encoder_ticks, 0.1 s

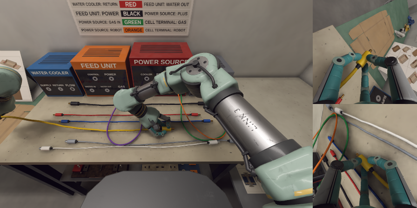R joints 97 -11 -124 78 142 -120 34, 460 -39 19, 1 -65 -76, 0 76 -65, 18, tips 0 -17 145, 16 7 146, -16 7 146. L joints 88 73 -91 97 96 -133 -21, 440 647 130, -1 72 -70, 0 70 72, 16, tips 0 13 144, 15 -9 146, -15 -8 146. Torso joints 342. Base. Head 0 45. Camera 107 4 529, 71 0 -71, 0 -100 0
3154,1918,634,2933,3664,678,2437,18,0,-17,145,16,7,146,-16,7,146,3050,2884,1013,3154,3136,530,1804,16,0,13,144,15,-9,146,-15,-8,146,342,0,0,2048,2047,2556

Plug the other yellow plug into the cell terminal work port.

3159,1901,633,2918,3700,633,2458,1,0,-6,140,-1,0,137,0,0,137,3053,2885,1014,3155,3139,527,1805,1,0,13,145,-5,-5,136,4,-5,136,340,0,0,2048,2047,2556
